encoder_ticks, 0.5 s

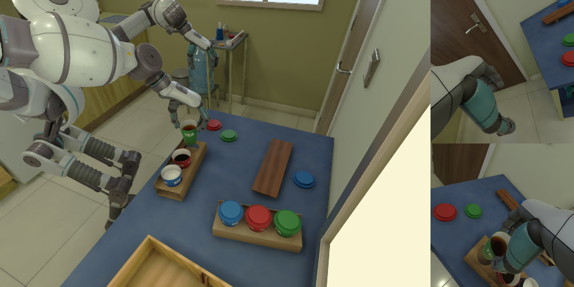R joints 20 133 24 134 88 -49 72, 602 -234 155, -7 -1 -100, 100 -2 -7, 55, tips 22 19 153, 30 95 154, 6 95 154. L joints 148 68 -92 132 77 -77 57, 620 225 165, 0 1 -100, -99 16 0, 80, tips 21 -7 153, 30 -108 155, 6 -108 154. Torso joints 283. Camera 725 -859 631, -4 74 -67, 100 3 -3
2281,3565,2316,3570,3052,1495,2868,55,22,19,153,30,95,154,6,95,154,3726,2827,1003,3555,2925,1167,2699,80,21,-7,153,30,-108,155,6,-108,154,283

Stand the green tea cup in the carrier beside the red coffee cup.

2271,3566,2313,3575,3031,1505,2888,41,22,28,152,30,90,154,6,93,154,3726,2828,1003,3554,2926,1168,2699,81,21,-7,153,30,-108,155,6,-108,154,283
